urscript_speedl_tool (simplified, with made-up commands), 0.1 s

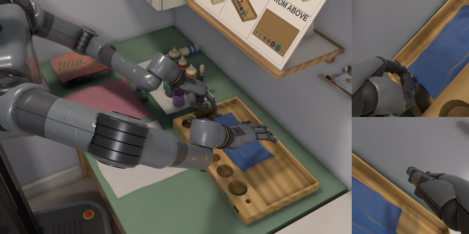R 194 896 800, 23 96 12, 86 -26 44, 21, tips 60 100 78, 33 137 103, 6 137 115, -21 133 107. L 62 935 1022, 3 100 1, -97 3 -22, 0, tips 35 -77 94, 30 -110 120, 6 -40 65, -13 -38 60. Camera 991, -1 69 72, 100 1 0

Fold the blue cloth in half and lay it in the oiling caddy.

right: speedl(in_tool([0.000, 0.000, 0.000, 0.00, 0.00, 0.00]), a=5)
right: rq_move(255)
right: set_thumb([-0.104, -0.072, 0.033])
right: set_index([-0.015, -0.088, 0.030])
right: set_middle([0.000, -0.110, -0.314])
right: set_ring([0.016, -0.240, -0.350])
left: speedl(in_tool([0.000, 0.000, 0.000, 0.00, 0.00, 0.00]), a=5)
left: rq_move(255)
left: set_thumb([0.000, 0.000, 0.000])
left: set_index([0.000, 0.000, 0.000])
left: set_middle([0.000, 0.000, 0.000])
left: set_ring([0.000, 0.000, 0.000])
